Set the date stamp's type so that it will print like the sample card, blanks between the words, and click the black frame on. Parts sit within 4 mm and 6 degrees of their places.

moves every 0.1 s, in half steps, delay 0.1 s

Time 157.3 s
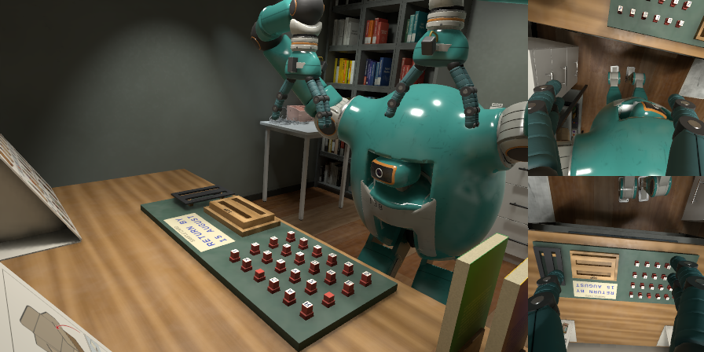C517 R522525455501600499572499431126t500425646i512574647m488574647e500474528 L578516414499600499428500569126t500575645i512426647m488426647e630476364

hold
B500503504
B500510513
B501516522
B501519526
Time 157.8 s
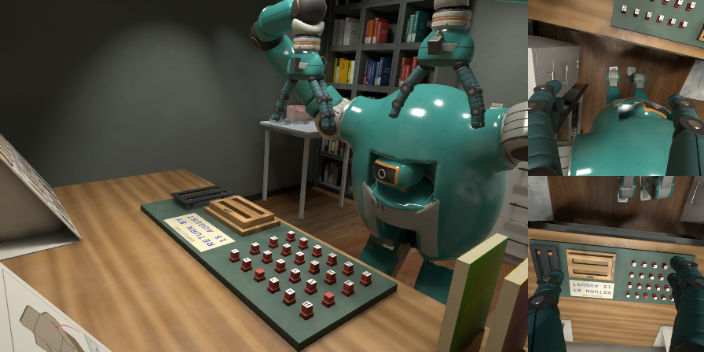C517 R525525450501600499574499433126t500425646i512574647m488574647e502474521 L583516411500600499425500566126t500575645i512426647m488426647e636476362

B501516522
B500508511
hold
hold
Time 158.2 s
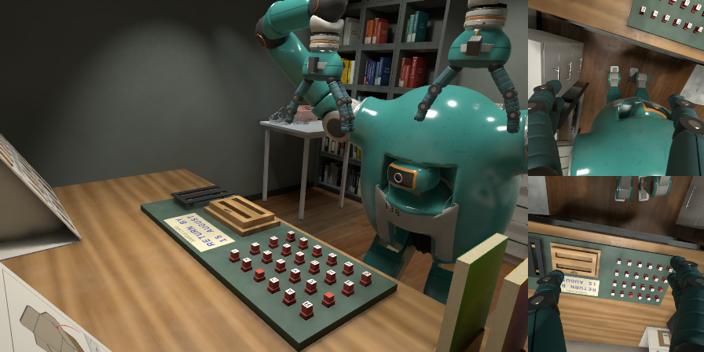C517 R530525443500600500577499436126t500425646i512574647m488574647e503473513 L590516406499600499422500563126t500575645i512426647m488426647e645476360

hold
hold
hold
hold
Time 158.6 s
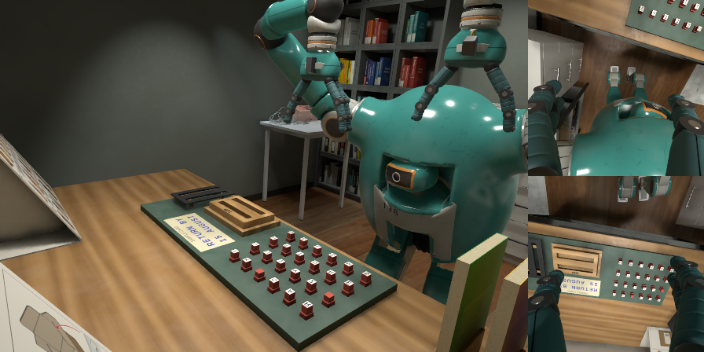C517 R530525443501600499577499436126t500425646i512574647m488574647e503474514 L589516406499600499423500563126t500575645i512426647m488426647e644476360

hold
Rt500507500i500493500m500493500 L509494489
Rt500512500i500488500m500488500 L523488473
Rt500511500i500489500m500489500 L535488457
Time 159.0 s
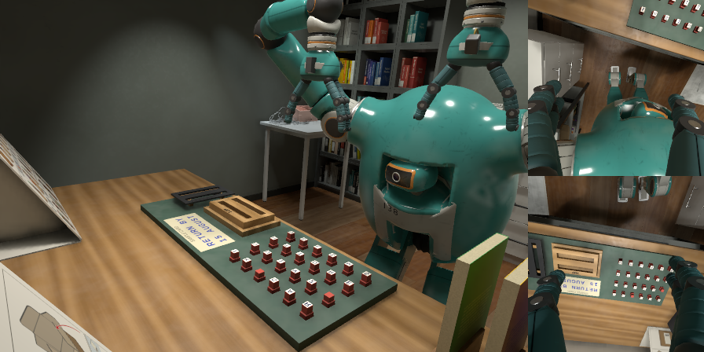C517 R530525443501600499577499436118t500432646i512567647m488567647e503474514 L591515403499600499422500563126t500575645i512426647m488426647e647477359

Rt500509499i500490499m500490499 L546492443
Rt500507500i500489500m500489500 L556496432
Rt500506500i500489500m500489500 L563498424e588536496
Rt500506500i500488500m500488500 L565500421500500500500e590536503
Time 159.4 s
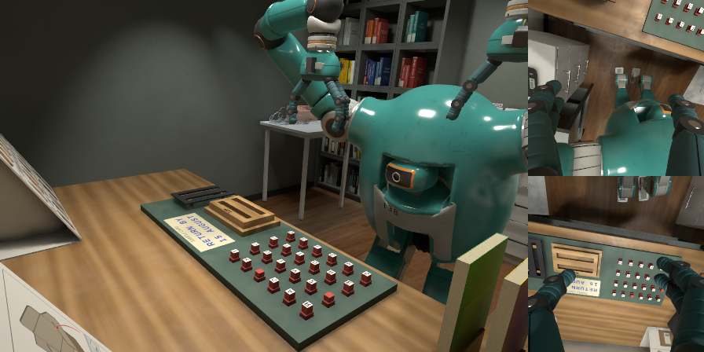C517 R530525443501600499577499436094t500442646i512554647m488554647e503474514 L603514389499600499422500563126t500575645i512426647m488426647e664484357

Rt500507500i500489500m500489500 L563500424
Rt500507500i500489500m500489500 L556500432
Rt500508500i500488500m500488500 L545500446
Rt500508500i500488500m500488500 L532500460e539510514
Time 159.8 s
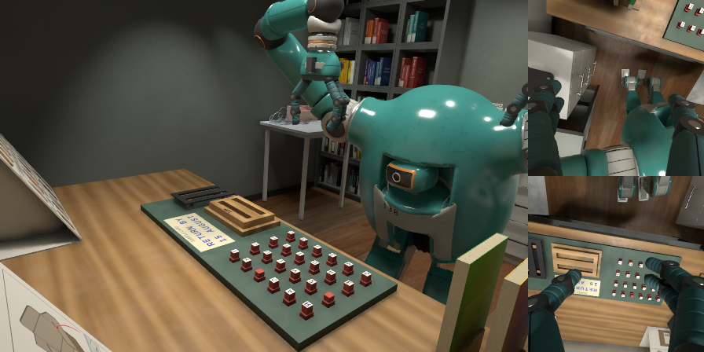C517 R530525443501600499577499436073t500450646i512540647m488540647e503474514 L615514374500600500422500563126t500575645i512426647m488426647e679492358

Rt500509500i500488500m500488500 L521500473e532500516
Rt500509500i500488500m500488500 L511498487
Rt500509500i500488500m500488500 L503500495
Rt500512500i500494500m500494500 L499500498500502500500
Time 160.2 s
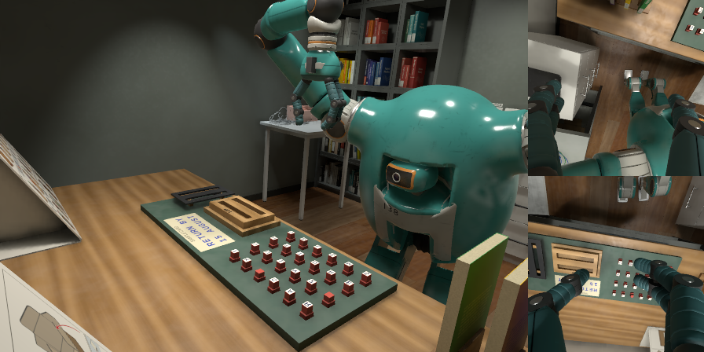C517 R530525443501600499577499436048t500461646i512526647m488526647e503474514 L618514370500600499422500563126t500575645i512426647m488426647e683492360

Rt500512500i500494500m500494500
Rt500512500
Rt500503499i500498499m500498499
Rt500504499i500495499m500495499
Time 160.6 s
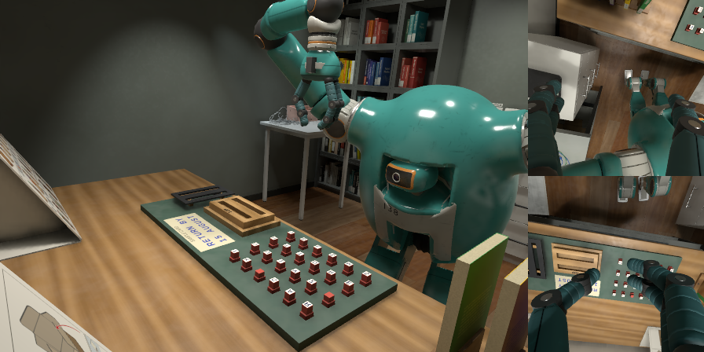C517 R530525443501600499577499436031t500473646i512521646m488521646e503474514 L618514370500600499423500564126t500575645i512426647m488426647e683492360

Rt500506500i500499500m500499500
R498498501499498498500t500504500i500498500m500498500
R496496501498494499500t500507498i500496499m500496499
R497496503498492499500t500502500i500501500m500501500e503498512
R497494503495492497500
